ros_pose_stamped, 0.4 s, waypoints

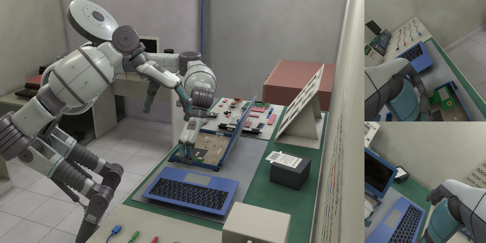R 560 -536 311, 1 0 -100, 97 -25 1, 119, tips 21 -14 152, 30 130 154, 6 130 155. L 611 -345 27, 0 2 -100, 23 97 2, 2, tips 24 -42 133, 27 -74 135, 9 -55 79. Base. Camera 717 -1581 754, -9 91 -41, 100 10 -1
right_pose: {position: {x: 0.5604, y: -0.5356, z: 0.3107}, orientation: {x: 0.789, y: 0.614, z: 0.002, w: 0.004}}
right_gripper: {position: 0.1190}
right_thumb: {thumb_x: 0.0213, thumb_y: -0.0136, thumb_z: 0.1519}
right_index: {index_x: 0.0299, index_y: 0.1296, index_z: 0.1536}
right_middle: {middle_x: 0.0058, middle_y: 0.1302, middle_z: 0.1545}
left_pose: {position: {x: 0.6110, y: -0.3455, z: 0.0266}, orientation: {x: -0.116, y: -0.993, z: -0.011, w: 0.002}}
left_gripper: {position: 0.0025}
left_thumb: {thumb_x: 0.0243, thumb_y: -0.0416, thumb_z: 0.1326}
left_index: {index_x: 0.0267, index_y: -0.0738, index_z: 0.1354}
left_middle: {middle_x: 0.0091, middle_y: -0.0553, middle_z: 0.0787}
base: {forward: 0.0000, left: 0.0000, turn_left: 0.000}

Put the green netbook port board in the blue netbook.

right_pose: {position: {x: 0.5602, y: -0.5359, z: 0.3108}, orientation: {x: 0.789, y: 0.614, z: 0.002, w: 0.004}}
right_thumb: {thumb_x: 0.0212, thumb_y: -0.0135, thumb_z: 0.1519}
left_pose: {position: {x: 0.6104, y: -0.3459, z: 0.0242}, orientation: {x: -0.112, y: -0.994, z: -0.014, w: 0.005}}
left_gripper: {position: 0.0000}
left_thumb: {thumb_x: 0.0252, thumb_y: -0.0470, thumb_z: 0.1303}
left_index: {index_x: 0.0277, index_y: -0.0670, index_z: 0.1322}
left_middle: {middle_x: 0.0091, middle_y: -0.0553, middle_z: 0.0786}
base: {forward: -0.0001, left: -0.0001, turn_left: 0.000}
